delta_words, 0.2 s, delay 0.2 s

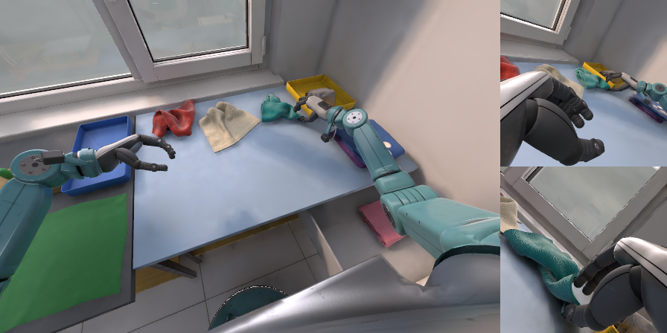R 197 464 587, -35 79 51, -45 -62 65, 26, tips 15 26 124, 21 67 125, 4 67 125. L -210 358 276, 91 38 -16, -17 0 -99, 28, tips 15 -25 125, 21 -68 125, 4 -68 125. Base. Head -20 54. Camera 1204, 0 81 58, 100 0 0

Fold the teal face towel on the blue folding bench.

R right 0 close 12t500506500i500495500m500493500 L right 0 close 1t500500500i500500500
